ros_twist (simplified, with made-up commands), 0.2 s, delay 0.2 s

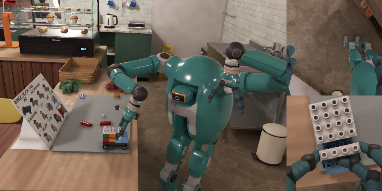R 494 -111 97, 27 -29 -92, -77 -64 -2, 39, tips 0 -28 144, 12 45 147, -12 11 141. L 287 320 340, 0 0 -100, 0 -100 0, 126, tips 0 75 145, 12 -74 147, -12 -74 147. Base. Camera 1292 769 807, -68 -62 -39, -69 72 5

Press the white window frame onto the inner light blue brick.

right_twist: {linear: {x: -0.002, y: 0.006, z: 0.043}, angular: {x: 0.70, y: 0.71, z: -0.03}}
right_gripper: {position: 0.025}
right_thumb: {thumb_x: 0.000, thumb_y: -0.007, thumb_z: -0.002}
right_index: {index_x: 0.000, index_y: 0.000, index_z: 0.000}
right_middle: {middle_x: 0.000, middle_y: -0.008, middle_z: -0.005}
left_twist: {linear: {x: 0.000, y: 0.000, z: 0.000}, angular: {x: 0.00, y: 0.00, z: 0.00}}
left_gripper: {position: 0.126}
left_thumb: {thumb_x: 0.000, thumb_y: 0.000, thumb_z: 0.000}
left_index: {index_x: 0.000, index_y: 0.000, index_z: 0.000}
left_middle: {middle_x: 0.000, middle_y: 0.000, middle_z: 0.000}
cmd_vel: {linear: {x: 0.000, y: 0.000}, angular: {z: 0.00}}
